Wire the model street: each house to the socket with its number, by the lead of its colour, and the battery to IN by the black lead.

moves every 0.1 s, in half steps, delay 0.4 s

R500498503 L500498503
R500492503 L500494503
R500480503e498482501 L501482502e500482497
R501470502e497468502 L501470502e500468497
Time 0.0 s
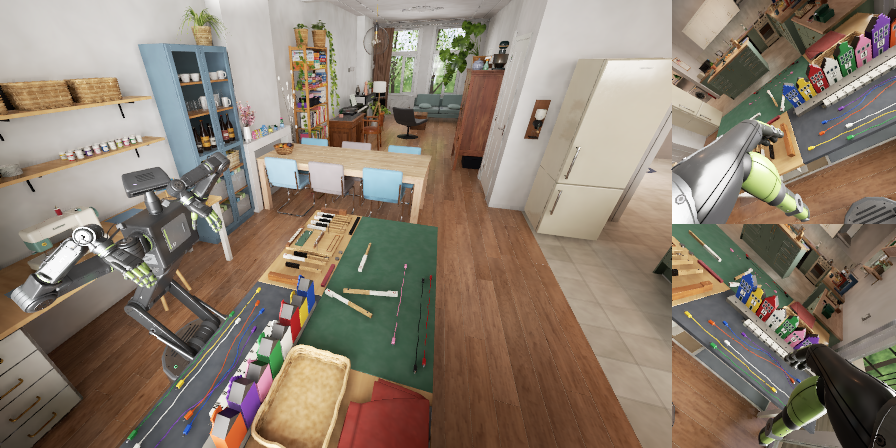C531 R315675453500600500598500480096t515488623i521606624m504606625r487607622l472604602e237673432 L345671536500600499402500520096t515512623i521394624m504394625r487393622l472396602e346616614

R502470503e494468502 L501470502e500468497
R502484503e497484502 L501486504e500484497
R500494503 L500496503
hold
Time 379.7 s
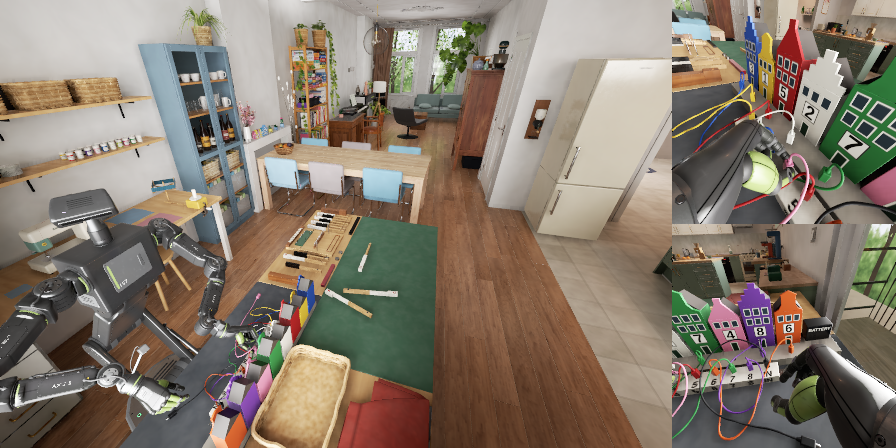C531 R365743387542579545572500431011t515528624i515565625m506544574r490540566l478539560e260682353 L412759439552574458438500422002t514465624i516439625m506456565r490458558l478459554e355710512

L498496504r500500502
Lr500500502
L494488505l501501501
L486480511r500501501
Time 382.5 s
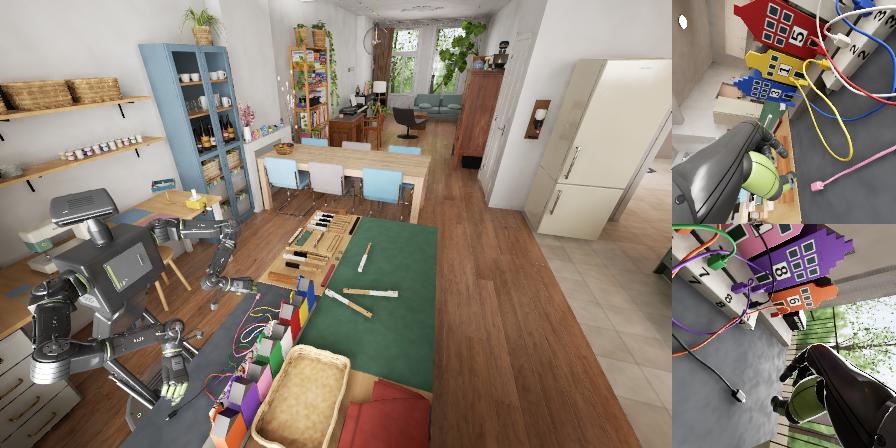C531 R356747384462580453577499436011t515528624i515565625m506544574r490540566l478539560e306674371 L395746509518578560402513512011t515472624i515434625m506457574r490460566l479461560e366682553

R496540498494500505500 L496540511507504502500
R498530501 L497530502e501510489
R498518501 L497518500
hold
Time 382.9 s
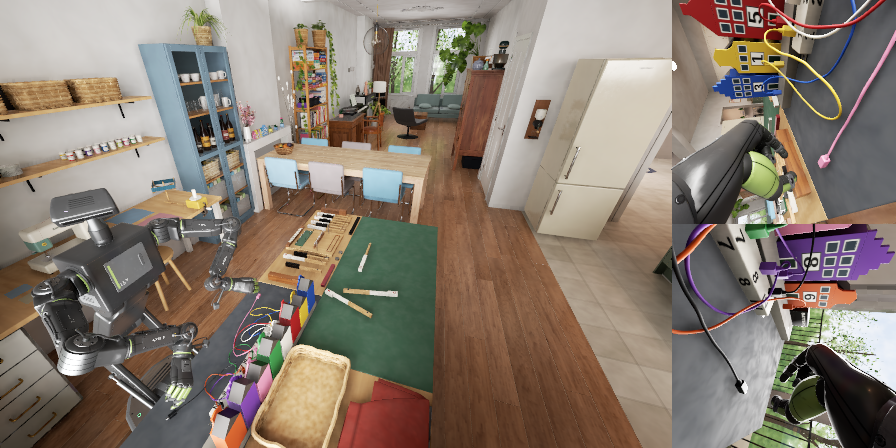C531 R354754383451563440577500437011t515528624i515565625m506544574r490540566l478539560e314679379 L394752520521563575403501526011t515472624i515434625m506457574r490460566l479461560e366682557

hold
R497498500
hold
hold
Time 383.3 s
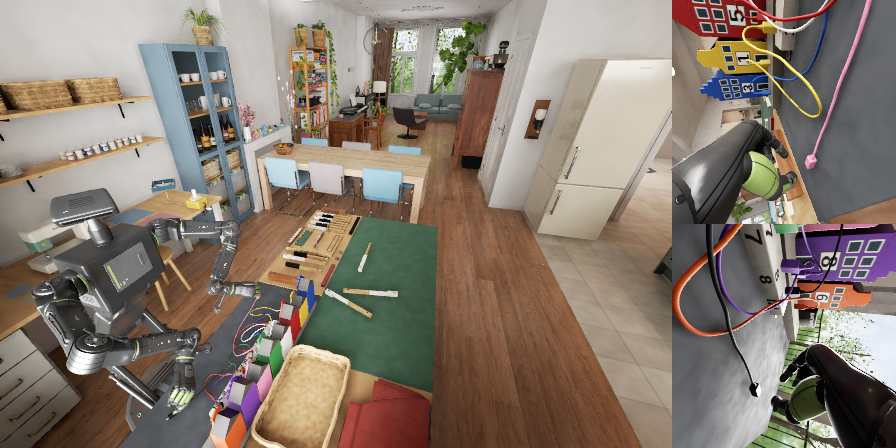C531 R354760383450561439577500436011t515528624i515565625m506544574r490540566l478539560e316683383 L394758521521562576404500527011t515472624i515434625m506457574r490460566l479461560e366685555

hold
hold
L497498500
R499498498 L499498498
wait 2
R497498500 L497498500
hold
R497502502 L498504501
R494510505 L498514501
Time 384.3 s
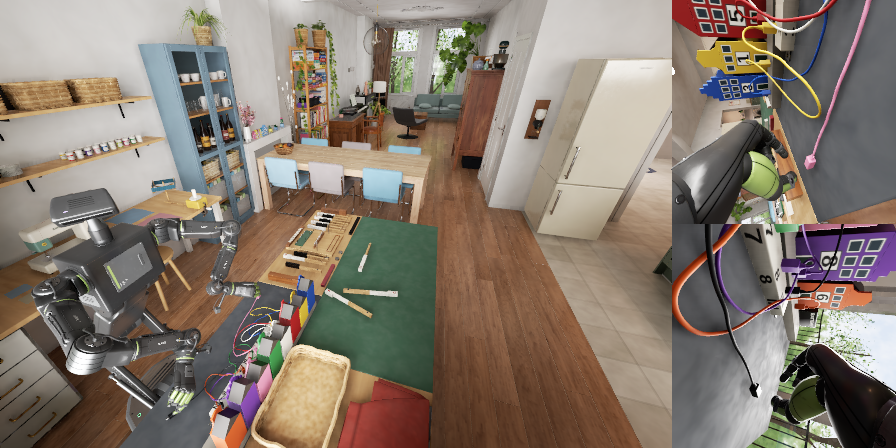C531 R354760383450562439577500436011t515528624i515565625m506544574r490540566l478539560e316683382 L394758520521562576404500527011t515472624i515434625m506457574r490460566l479461560e366685555

R493520508500502500500 L498524504
R492528509500504500500 L499534506500498500500
R495530509 L500536503
R495530507 L500528500
R497522502 L498518501
R497514500 L498510501
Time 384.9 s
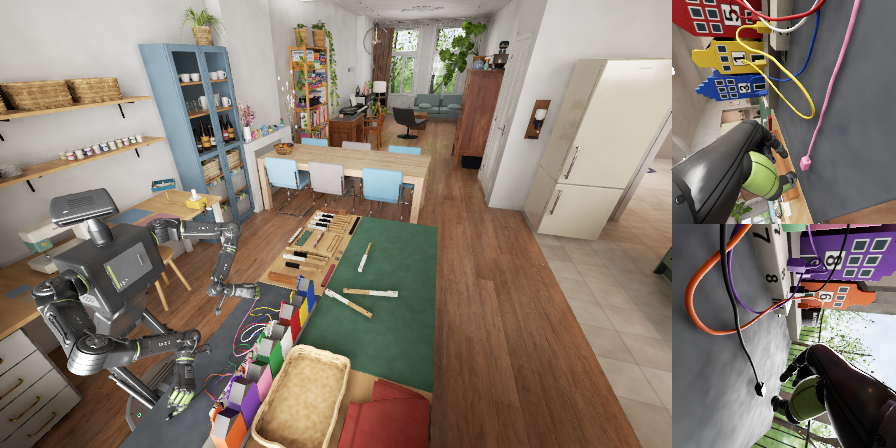C531 R353762383449562439577500436011t515528624i515565625m506544574r490540566l478539560e316685383 L394761521521562576404500527011t515472624i515434625m506457574r490460566l479461560e365687554

R499506498 L497506500
L497502500
Lt501500501i500501500
hold
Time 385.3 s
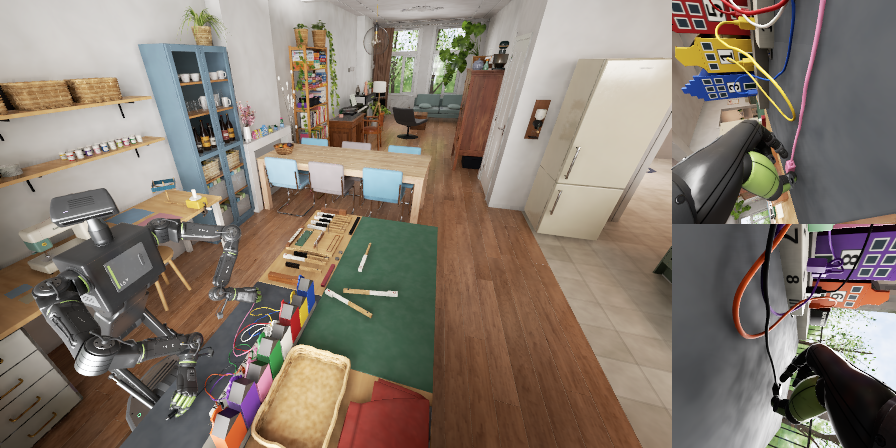C531 R352769385449561440576500435011t515528624i515565625m506544574r490540566l478539560e317690386 L394767521520562576403500526011t515472624i515434625m506457574r490460566l479461560e365691553

hold
hold
Rt502500500
Rt502500501 Lt502501500
Ri499500501
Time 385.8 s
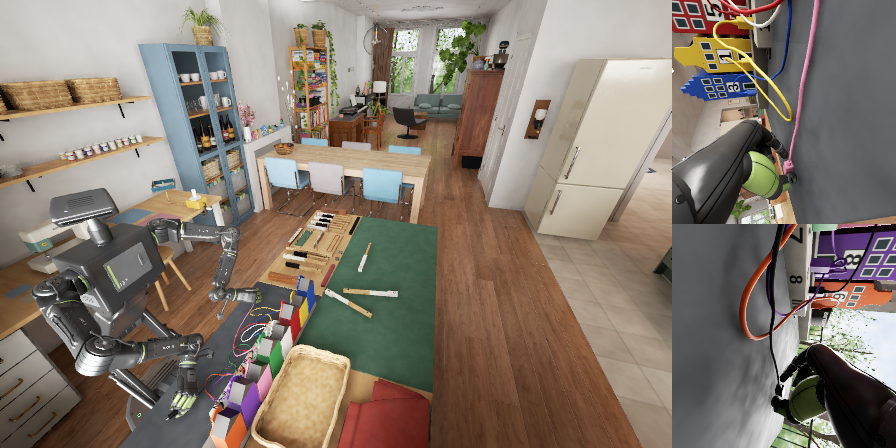C531 R352769385449562440576500435011t514528624i515565625m506544574r490540566l478539560e317691386 L394768521521561576403500526011t514471625i515434625m506457574r490460566l479461560e365692553

Rt501505500i500496500 Lt501494500i501506500
Rt501506500i500495500
Rt501506500i501493500 Li501506500
Rt501506500i501494500 Lt501498499i501505499
Rt502510497i502488497m500500499r500500499l500500499 Lt502488496i503515495m500500499r500500499l500500499
Rt503520493i504479492m500500497r500500497l501500497 Lt502479492i504524491m500500497r500500497l500500497
Ri504479492 Lt503475490i505528488l501500497
Rt502516494i503481492m500500497r500500497l501501497 Lm500500497r500500497
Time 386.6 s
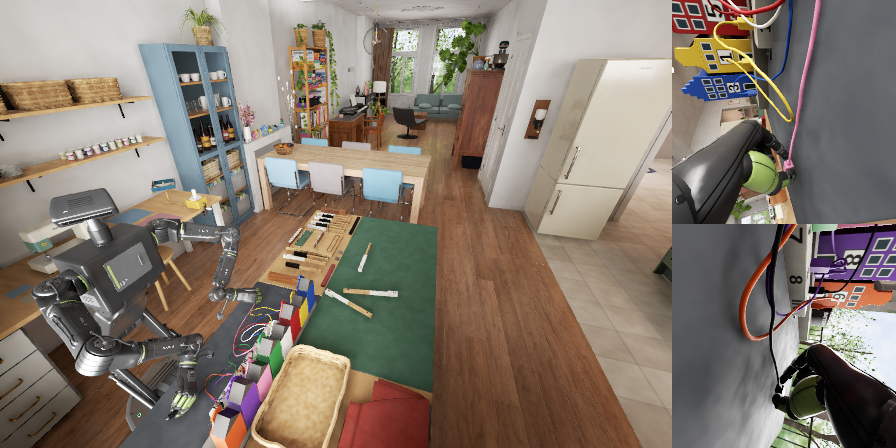C531 R352769385449562440576500435005t514533625i515562626m506544574r490540566l478539560e317691386 L394768521521562576403500526005t514467625i515436626m506457574r490460566l479461560e365692553

Rm500500497r500500497l501501497 Lm500500497r500500497l501499498
R497502502t502515495i503482493m500500497r500500497 Lm500500497l500500498
Rt502515495i503484494m500500497r500500497l500500498 Lm500500497r500500497l500500498
Rt502518493i503480492m500500497r500500497l500500498 Lm500500497l500500498
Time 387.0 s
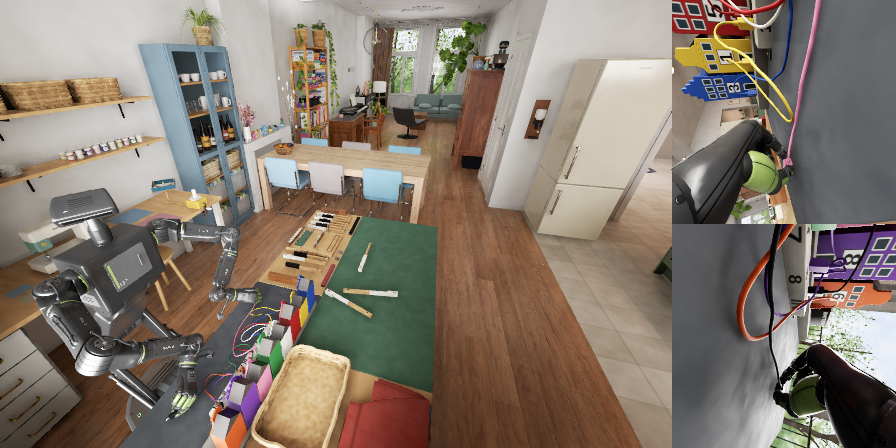C531 R352769384449561440576500435000t515537624i516559626m506544572r490540564l479539557e317691386 L395768521521562576403501526000t515462623i516440625m506456571r490460563l479461557e365692553

Rm500500497l500500498 Lm500500497r500499497l500499498
Ri503481493m500500497r500501498l500501498
Rm500500497 Lm500500497l500499498
R500496503 L494498499m500499498r499499499
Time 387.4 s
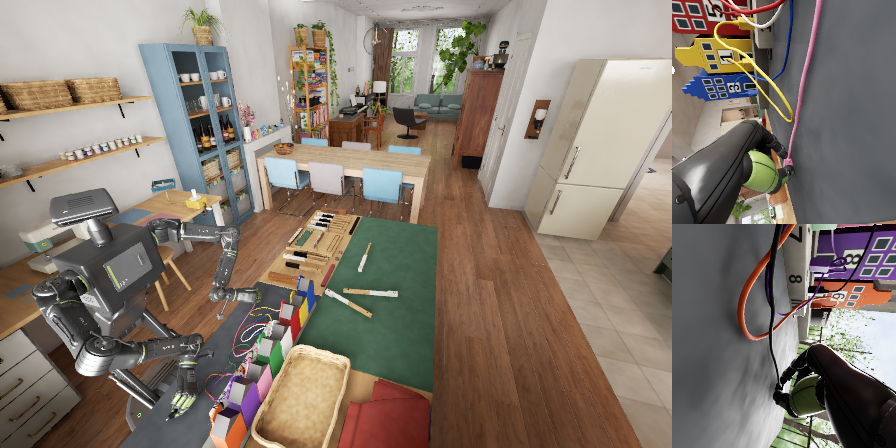C531 R352769385449561440576500435000t515537624i516559626m506544568r490540560l479540554e317691386 L395768521521561576403501526000t515462623i516440626m507456568r490460560l479460555e365692553

R502486506t502516494m500501498r499501499l500501499 L495490497
R505468509t502513496i503485495 L493474491
R510450513500498497500t502507498i502490497r500501499e505468496 L492454483497500500500t502484493i502519492m500499499r500499499l500499499e508474497
R513436513504490492500t501506498i501492497r500502499e500456487 L491446476488498501500t502491497i501512496
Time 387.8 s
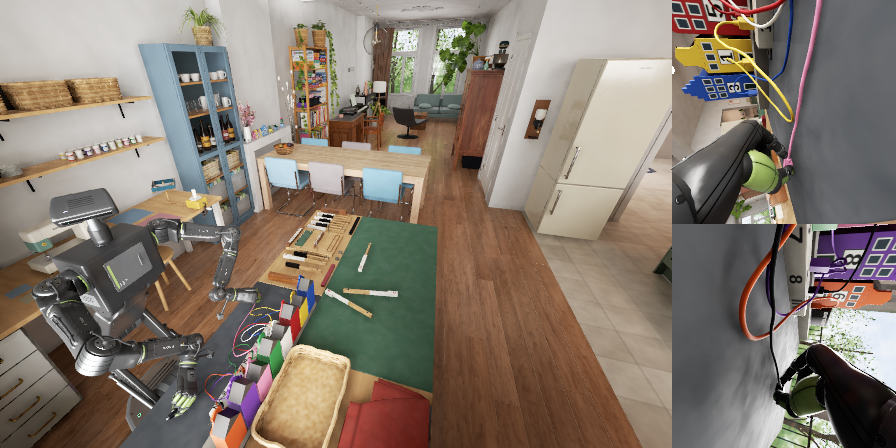C531 R352769385449561440576500435000t514537624i516559626m506544565r490541558l479541552e317691386 L395768521521561576403501526000t515462623i516440626m507456565r490459558l478459552e365692553

R511430514506482485500t501506498m500499501r500501500l500500501e491446476 L492446473478496502500r500499499
R513428510509472480500i501493498m500499502r500500501 L492452471468492502500r500499499
R512432506512464473500t501510497i501491497 L491462469457490504500
R511434504514458469500t502513496i502488496 L492470471450490504500
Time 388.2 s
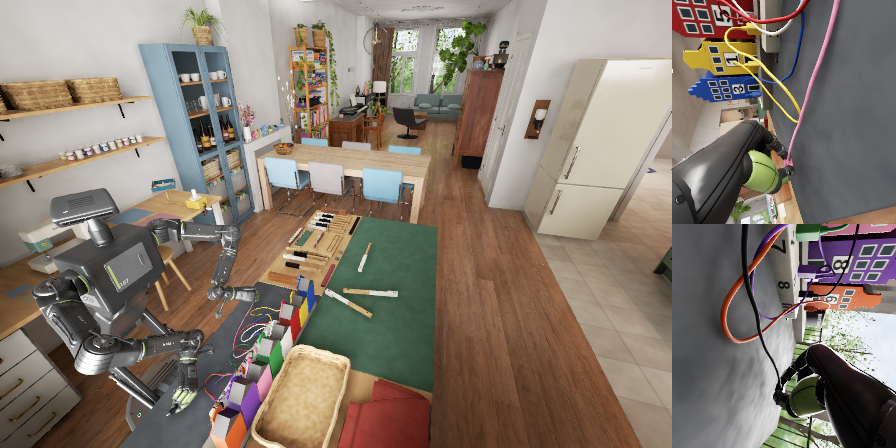C531 R354764387450562440577500436001t515536624i516559626m506545563r490541557l478542551e318687385 L394763519521562575403500526000t515462624i516441625m507455563r490458557l478459551e365689553

R508438501515456468500m500501499r500501499 L492476473447490507500
R508438501515456468500 L492478473445490505500e481494553
R510440500515456468500t502514495i503485495l500500499 L492478473445490505500e478496553
R510440500517454466500t502517494i503483494m500500499e398488443 L493478472445490505500e477500551
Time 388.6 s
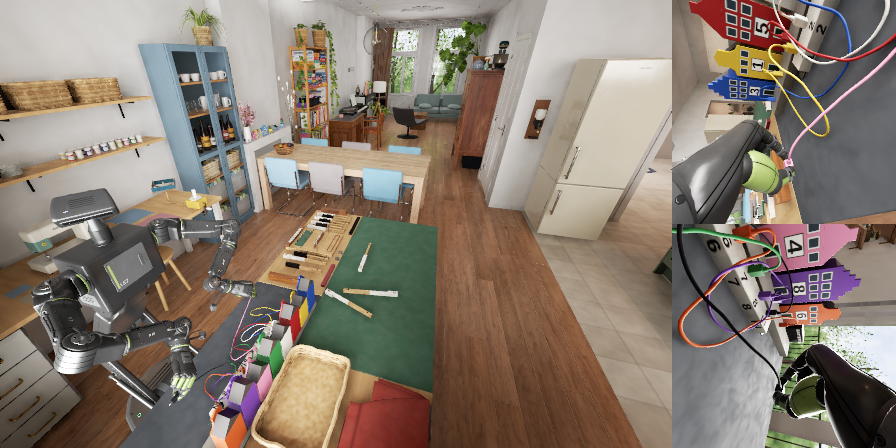C531 R358749389472572437587491452001t515535624i516559626m506544564r490542557l478542552e313675377 L392754512516579560402504521001t515464624i516441625m507454562r490457556l478458551e365684558

R509440498517456466500t502519494i503481493e385506445 L492480473445490505500e474502548
R510434500511460469500t503520493i503480492 L492482473445490505500
R515426503506464472500t503521492i503479491 L492482473444490506500
R522416508500472477500t502517493i501482492 L491484476444488506500
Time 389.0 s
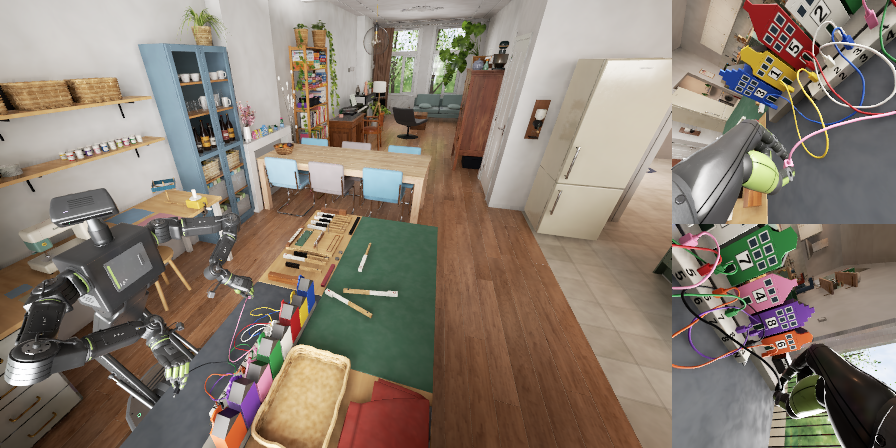C531 R362737390511582444594473480001t515536624i516559626m506545563r490543556l478542551e297666364 L391750505510596525401507511001t515464624i516441625m507454562r490457556l478458550e361683570

R526406513494480482500t503514495i499484494e475472497 L491484476444488503500
R528398519487486487500t504511497i500488496e498460504 L493486478447490504500
R529390520484492490500t503508498i501492498e513454510 L494488479455492505500
R524394514485496491500t502507498i501493498m500500501l501500501e510456510 L494490482464494503500t502488496i501511496
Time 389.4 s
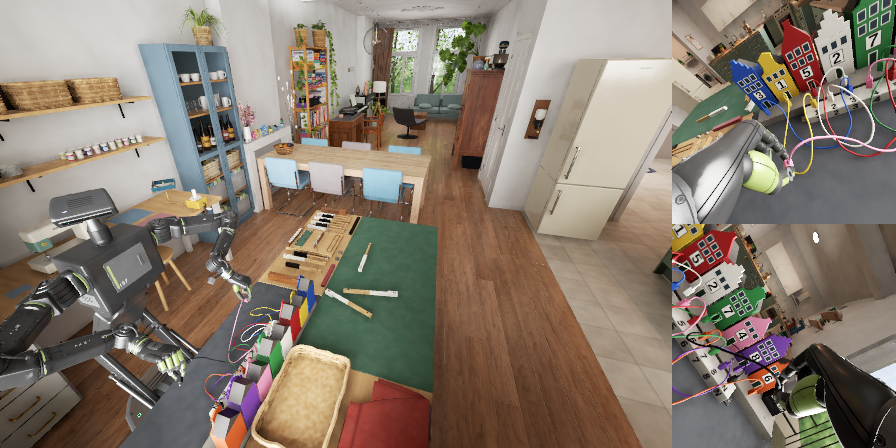C531 R366722391545580460588453505000t514537624i519558626m506545563r490543556l478542551e275667355 L389747497506599484400506500001t515464624i516441625m507454562r490457556l478458550e354684580

R513406500487496493500t501506498i501494498m500500502r500500501e495464507 L494494487476496501500
R497422480491496495500m500499503r500499502l501499502e469478499 L495496494486498501500
R479436458493498495500t501505498i501494498
R469454445t501507498i501493498
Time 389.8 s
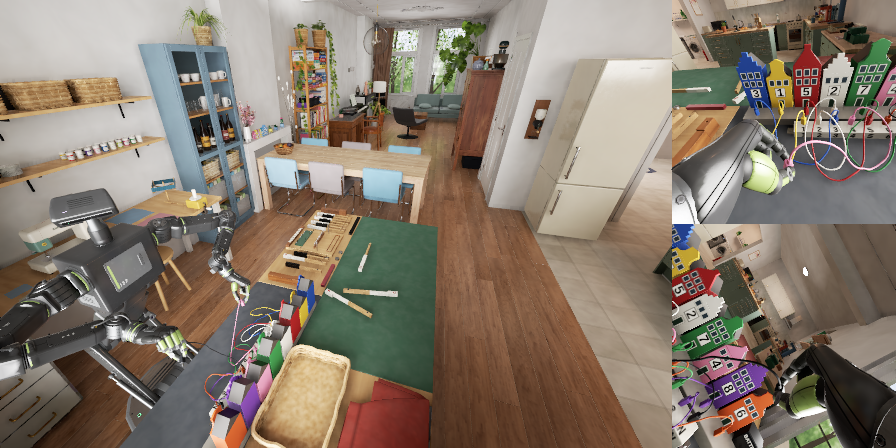C531 R373701394558571460581445519001t515536624i516559626m506545563r490543556l478542551e273659355 L388744490506586449400502491001t515464624i516441625m507454562r490457556l478458550e348688587

R467468445t501509497i501491497 L497496500
R471478454t502511497i502489497m500501499r499501499l500501499
R480486468t502512497m500501498r499501498
R488490482i502489496
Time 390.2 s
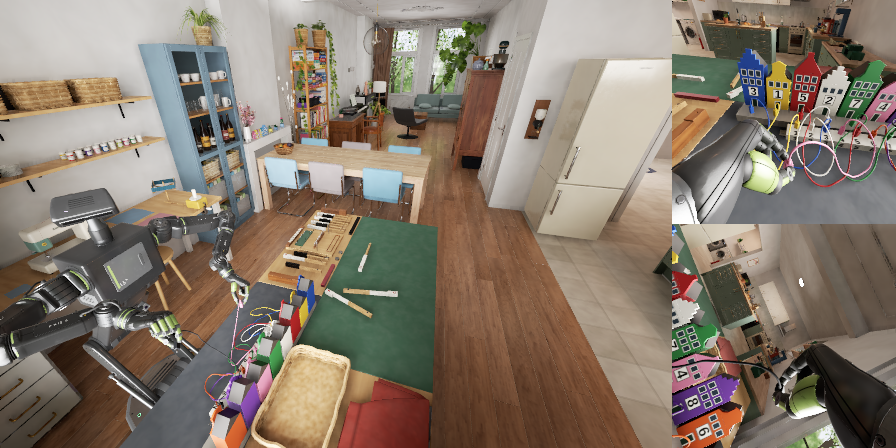C531 R374683390562565456578443525001t515535624i516559626m507544565r490542558l479541553e267654355 L387743488507579439401500489001t515464624i516441625m507454562r490457556l478458550e346689588

Rt501510497i501489496l500500499
Rt501508497i501491497m500500499r500500499
Rt501508498i501492498
Ri501493498 L498498501
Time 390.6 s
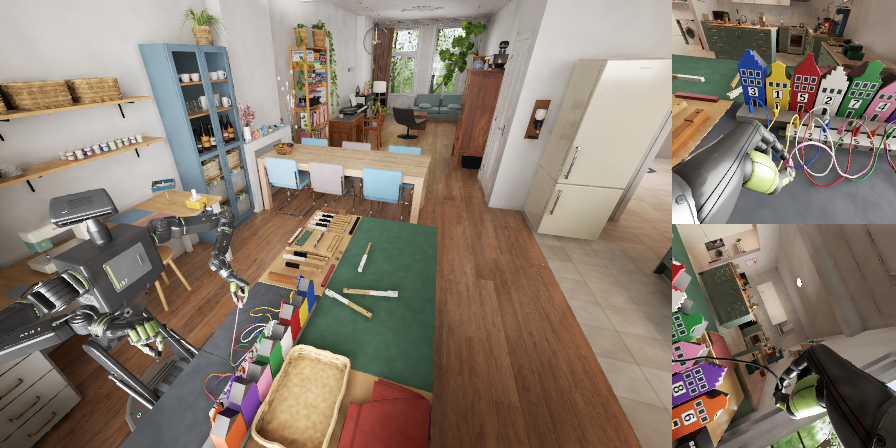C531 R368678380562565456578442525001t515536624i516559626m507545564r490543557l478541552e255658354 L387743488507579439401500489001t515464624i516441625m507454562r490457556l478458550e346689588

Rm500500501r500500501l501500501
Rt501507498
Rt501506498i501493498m500499502
R496502498501502502500t501509497i502491497m500499502r500499501l500499501 L497498500
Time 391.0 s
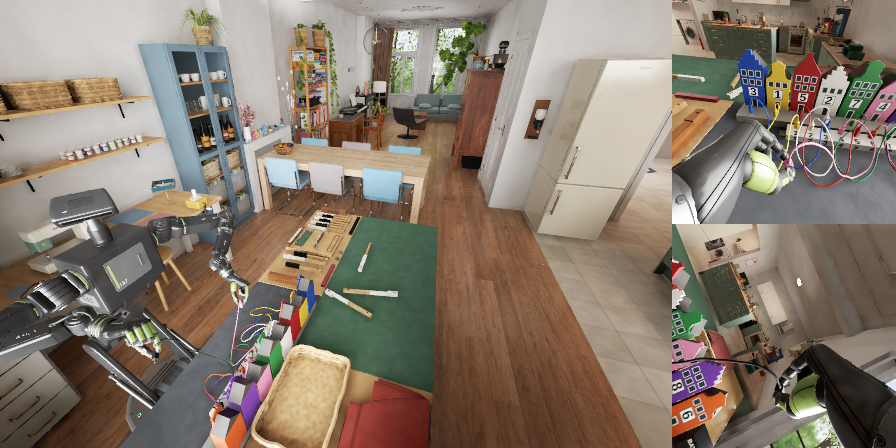C531 R368678379562565456578442525001t515535624i516559626m507545563r490543556l478541551e253658354 L387743488507579439401500489001t515464624i516441625m507454562r490457556l478458550e347689588

R489508493507504499500t501513495i502487495m500500501 L496498495
R482520484516508498500t501514495i502486495m500501499r500500499l500500499 L494498487
R470534472526512495500m500501498 L490498477
R462546461535516493500r500501498l500501499 L486498470
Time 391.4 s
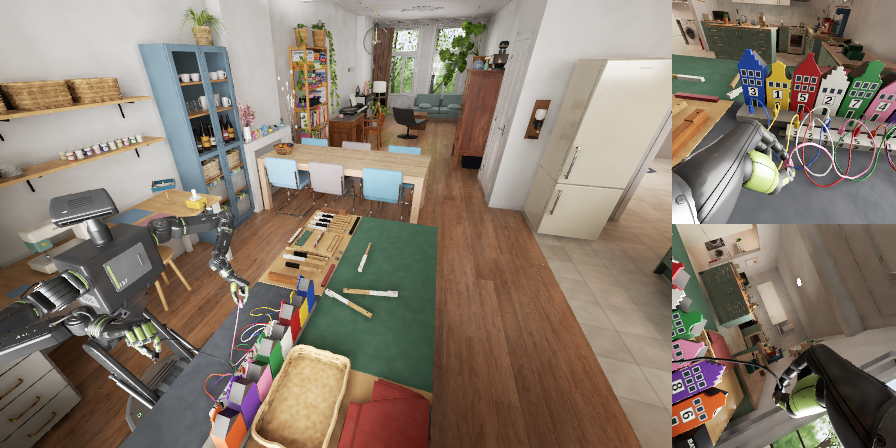C531 R368678379562565456578442525001t515535625i516559626m507545564r490543557l478541552e253658354 L387743488507579439401500489001t515464624i516441625m507454562r490457556l478458550e347689588

R453558453543520494500 L485498461
R449564448548524493500 L484498457e526512459
R448566447549524492500 L484498457e526510459
R449568448549524492500 L483496460e522512460
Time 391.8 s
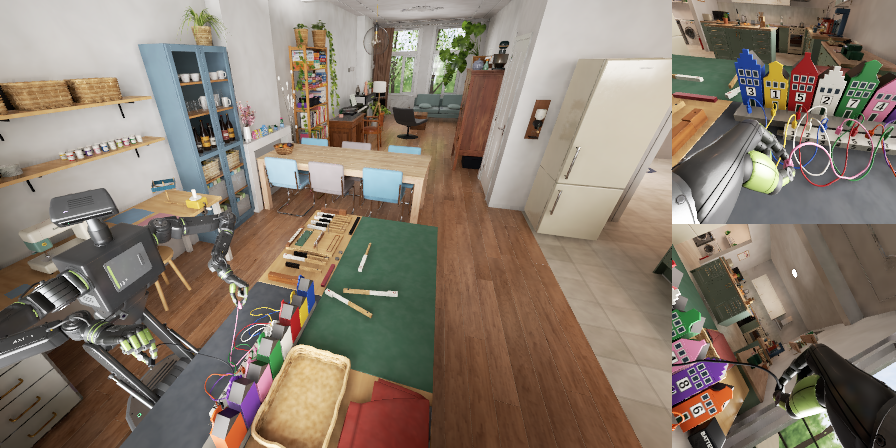C531 R364683376561569460578439514001t515536624i516559626m507545564r490542557l478541552e249662353 L386743485507579439401500489001t515464624i516441625m507454562r490457556l478458550e348691586

R457568452551526493500 L483498460e519516457
R466566458549528494500 L485498461e518514458
R478566466546530497500 L487500467
R488566472546530500500 L489500473
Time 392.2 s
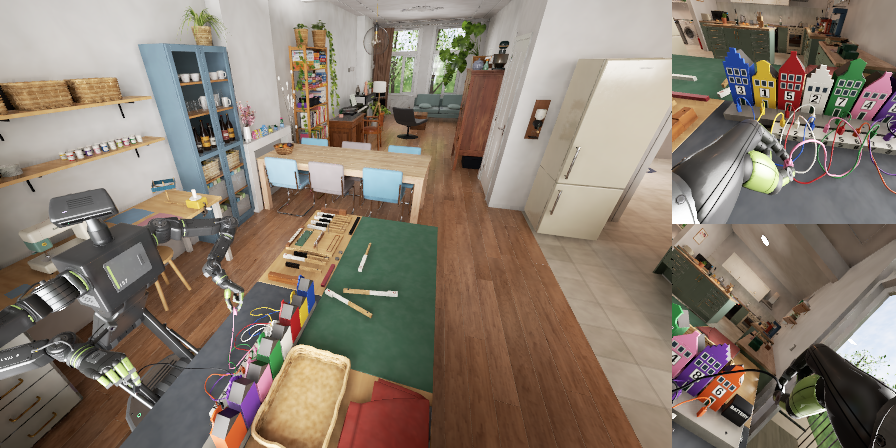C531 R354696365559577476574437479001t515536624i516559626m507545563r490543556l478541551e236672355 L384743476507579439401500489001t515464624i516441625m507454562r490457556l478458550e353693578

R495564478546532500500 L491498482
R499564480546534500500 L494498489
R501564482546534500500m500500499
R504560479544532501500
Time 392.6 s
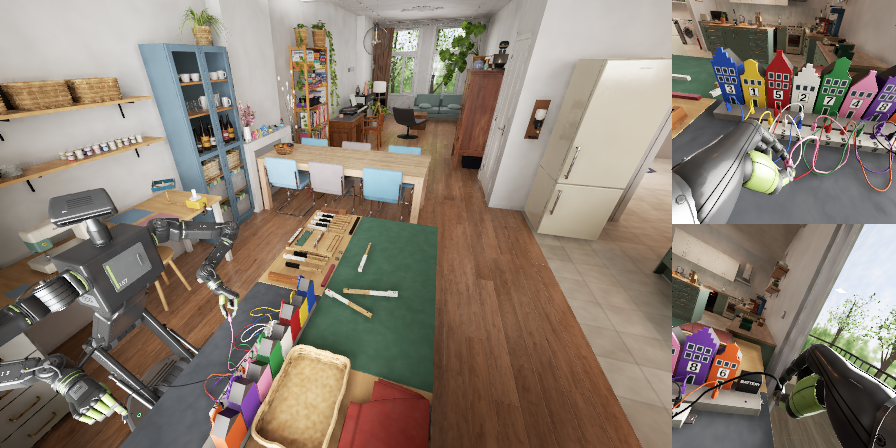C531 R347712356558581493564449443001t515536624i516559626m507545563r490543556l478541551e229675357 L380743467507579439401500489001t515464624i516441625m507454562r490457556l478458550e357696570

R514558479540528502500
R534550478531524501500t502516495i503484494e560498488 Le500502500
R555542477521516501500t502519493i503481492e578500489
R575534476514510502500t503522492i504478491
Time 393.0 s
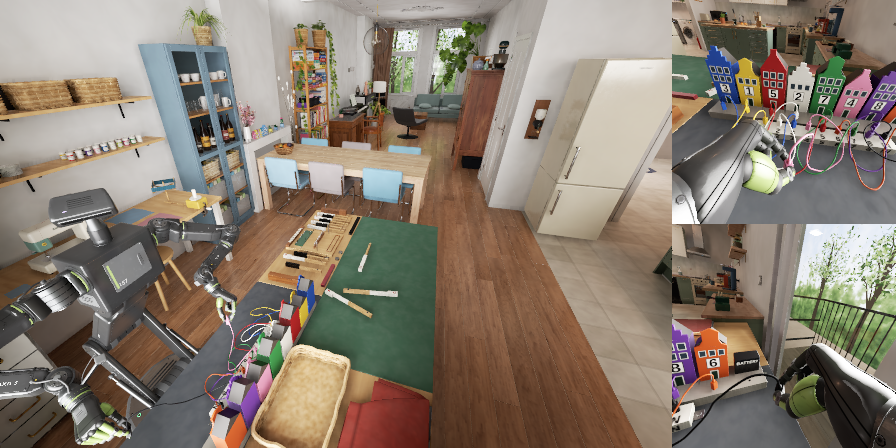C531 R347727352558581507547474415001t515536624i516559626m507545563r490543556l478541551e235673355 L379743464507579439401500489001t516464624i516441625m507454562r490457556l478458550e358698566

R594518477t503524490i505476489
R604510479502502499500t503527488i505473487
R606506482t504528487i506472486e612500513
R596510486e604500522 Lt502487495
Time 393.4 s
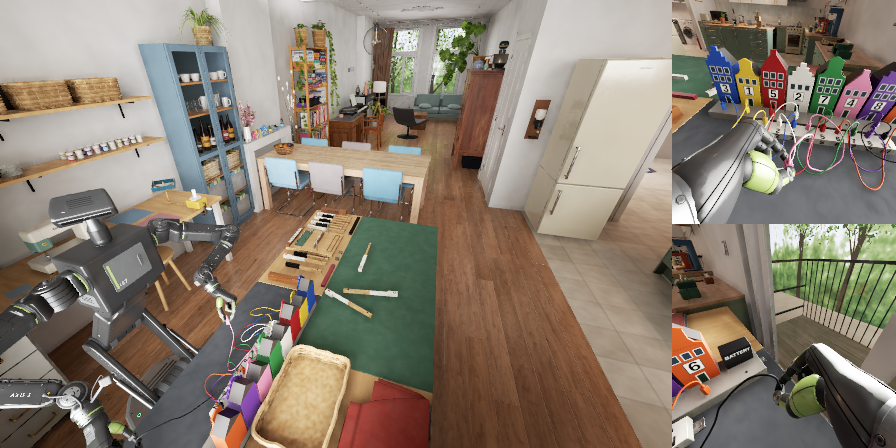C531 R354739347558579517531497405001t515536624i516559626m507545563r490543556l478541551e248672353 L379743464507579439401500489001t516464624i516441625m507454562r490457556l478458550e358698567

R575516489
R552526492
R528534496
R512534499
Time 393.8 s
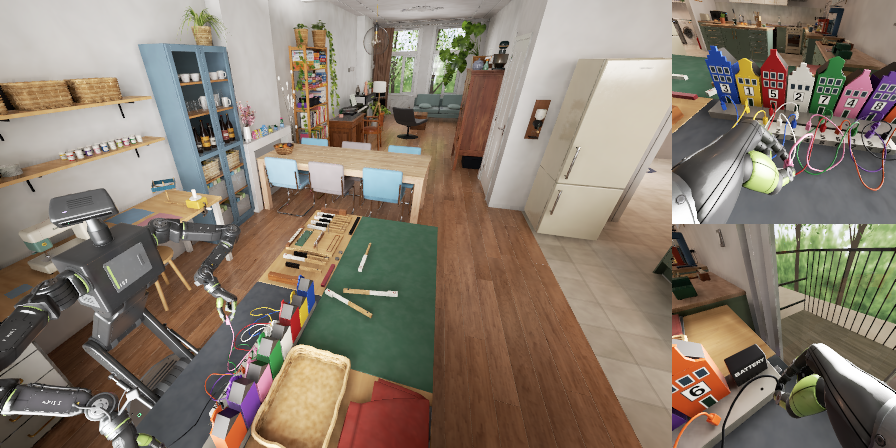C531 R375743342559579518529501404000t514537624i516558625m507545563r490543556l478541551e271672354 L380743464507579439401500489001t516464624i516441625m507454562r490457556l478458550e358698567

R501526502t504526489i505473488
R500514503t503518493i504481492l501501499 Lt501488496i502513496
R498504501t502512496i502486495
hold
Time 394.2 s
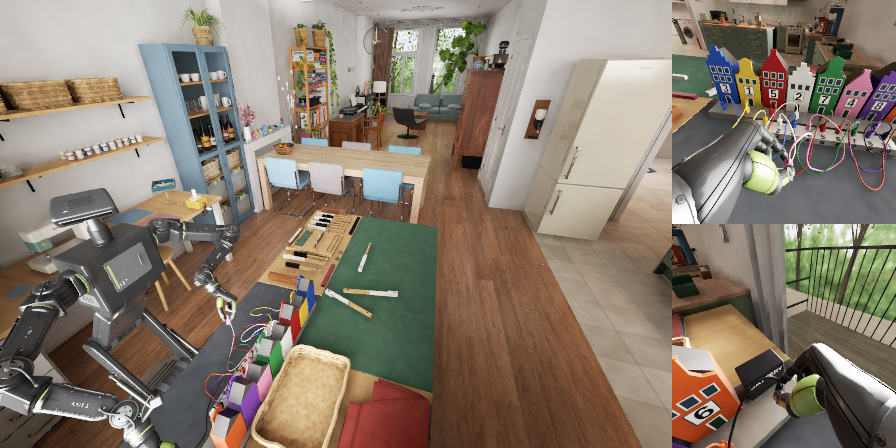C531 R388750340559579518529501404000t515537624i516558625m507545563r490543556l478541551e285676358 L380743464507579439401500489001t516463623i516440625m507454562r490457556l478458550e358698567

hold
Ri502487495
hold
hold
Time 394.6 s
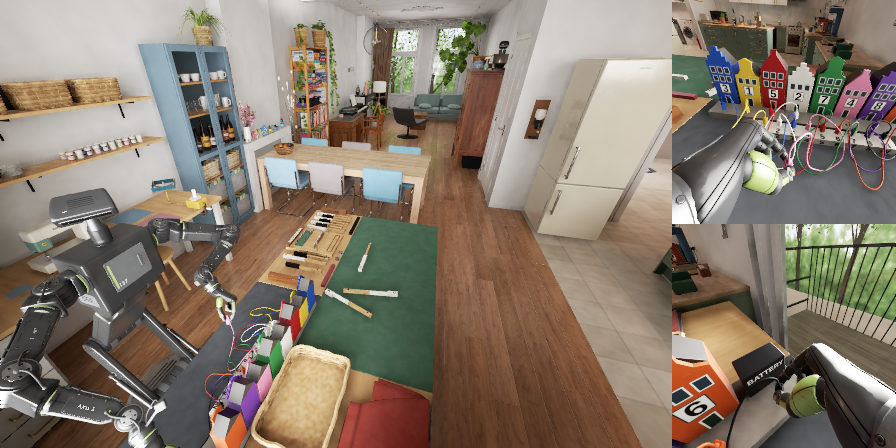C531 R389754340559579518529500404000t514537624i518559626m507545563r490543556l478542550e287679359 L379743464507579439401500489001t516463623i516440626m507454562r490457556l478458550e358698567

hold
hold
R498496504 L498498504
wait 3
R498498504
R497502505
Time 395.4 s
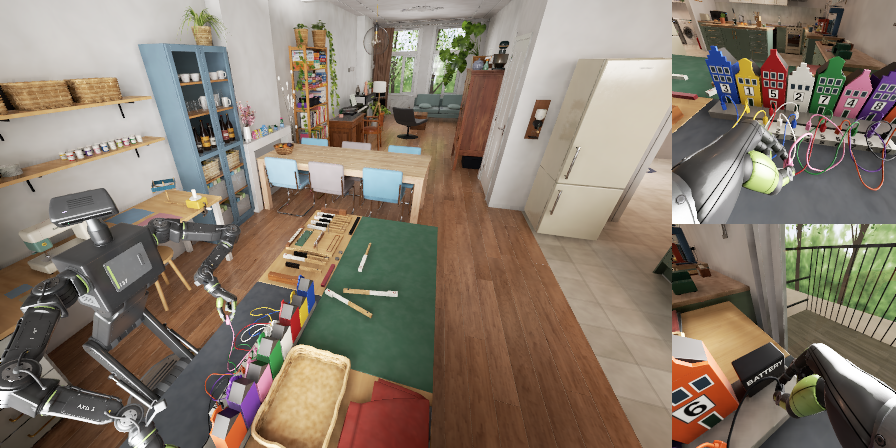C531 R389754340559579518529500404001t514536624i516559625m507545562r490543556l478542550e287679359 L379743464507579439401500489001t516463623i516440626m507455562r490457556l478458550e358698567

R497504505
R498504504
R498504504
R498504504
R498506501
